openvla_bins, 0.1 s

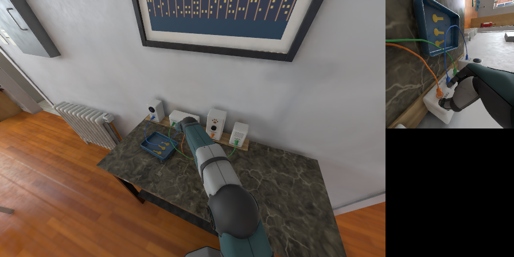R -32 2 790, 42 8 90, -89 -14 43, 20, tips 15 22 124, 16 71 125, 6 43 74. Base. Head 75 45. Camera 669, 0 -71 -71

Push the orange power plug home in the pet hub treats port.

127 128 135 132 128 124 51 128 128 128 128 128 128 128 128 128 128 128 128 128 128
